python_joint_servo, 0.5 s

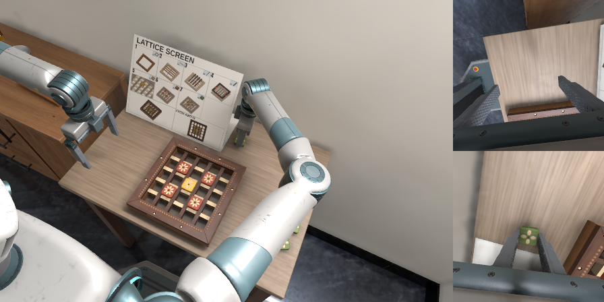R joints 78 22 -86 68 -96 83 -52, 728 -130 27, -1 8 -100, -99 -14 0, 39. L joints 106 51 -109 138 -89 79 -6, 421 230 139, 0 0 -100, 100 -1 0, 128. Torso joints 702. Base. Camera 98 -303 940, 51 18 -84, 41 -91 5
right.servo_j([1.368, 0.388, -1.493, 1.193, -1.681, 1.451, -0.915])
right.gripper.move(0.039)
left.servo_j([1.843, 0.896, -1.898, 2.411, -1.547, 1.371, -0.096])
left.gripper.move(0.128)
torso.move(0.702)
base.move(0.000, 0.000, 0.000)

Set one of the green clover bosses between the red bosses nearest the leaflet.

right.servo_j([1.415, 0.464, -1.478, 1.384, -1.651, 1.521, -0.782])
right.gripper.move(0.000)
left.servo_j([1.844, 0.896, -1.897, 2.412, -1.547, 1.371, -0.094])
